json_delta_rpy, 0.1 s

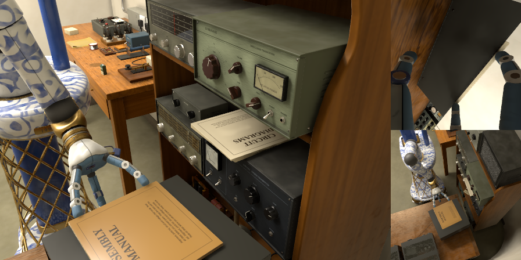R 569 105 121, 83 11 -54, 54 6 84, 142, tips 0 -82 147, 71 41 146, -72 41 147. Camera 1143 2 608, -76 41 -50, 49 87 -3

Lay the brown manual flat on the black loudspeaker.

{"arm": {"position": {"x": 7.7, "y": 2.1, "z": -0.1}}}
